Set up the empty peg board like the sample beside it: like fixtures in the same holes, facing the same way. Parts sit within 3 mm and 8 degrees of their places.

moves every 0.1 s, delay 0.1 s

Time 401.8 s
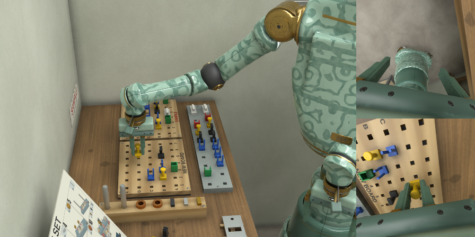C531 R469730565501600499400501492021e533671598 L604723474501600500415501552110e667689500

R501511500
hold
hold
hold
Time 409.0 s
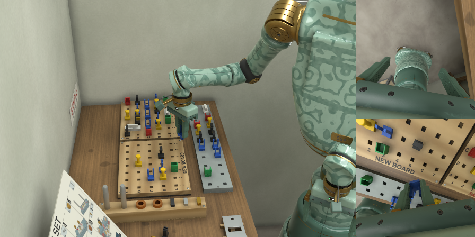C531 R501722588502600498450502586021e563676621 L604723474500600500415501552110e668689500

R462506522501533501500e477500488
R473513515501523501500
R484519510501513501500
R493522505501506501500
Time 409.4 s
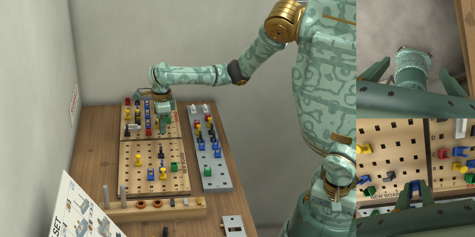C531 R487726596502600499490502599021e556676616 L604723474500600500415501552110e668689500

R499522501
R501517500
R501510500
hold
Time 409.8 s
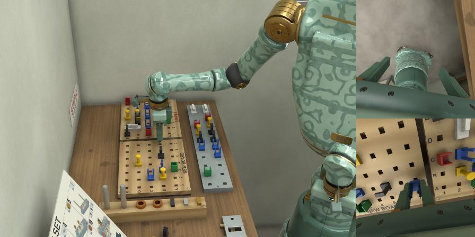C531 R486734597501600499493501600021e556677614 L604723474501600500415501552110e667689500

hold
R500500500
hold
hold
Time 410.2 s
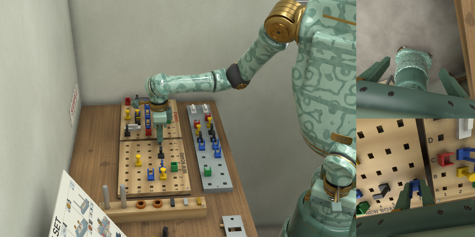C531 R486734597501600499493501600021e556678614 L604723474501600500415501552110e667689500

R500501500
R500502500
R501503500
R501503500
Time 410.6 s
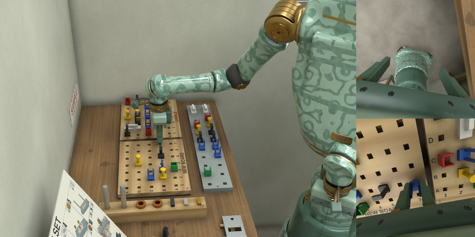C531 R486735597501600499492501600021e556678614 L604723474501600500415501552110e667689500

R501503500
R501503500
R501504500
R501505500
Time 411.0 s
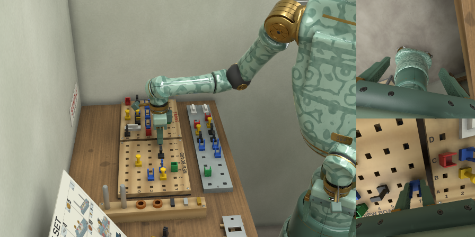C531 R487737597501600499493501600021e557678614 L604723474501600500415501552110e667689500

R500505500500500499500
R500505500
R500504500
R500503500
